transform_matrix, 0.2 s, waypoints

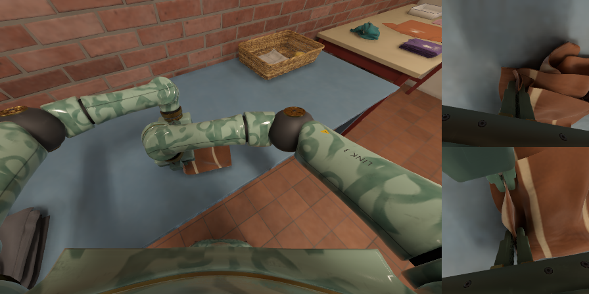R 418 140 17, 24 0 -97, 19 -98 5, 7. L 502 152 18, -24 -10 -97, 18 -98 6, 3. Base. Head 0 56. Camera 163 0 497, 56 0 -83, 0 -100 0
right matrix: 0.951 0.189 0.243 0.418 0.196 -0.981 -0.002 0.140 0.238 0.050 -0.970 0.017; gripper: 0.007
left matrix: 0.956 0.176 -0.237 0.502 0.157 -0.983 -0.097 0.152 -0.250 0.055 -0.967 0.018; gripper: 0.003
base: 0.000 0.000 0.000
head: 0.001 0.978

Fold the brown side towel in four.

right matrix: 0.952 0.190 0.241 0.418 0.199 -0.980 -0.016 0.139 0.233 0.063 -0.970 0.019
left matrix: 0.956 0.176 -0.236 0.502 0.154 -0.982 -0.110 0.151 -0.251 0.068 -0.966 0.019; gripper: 0.000
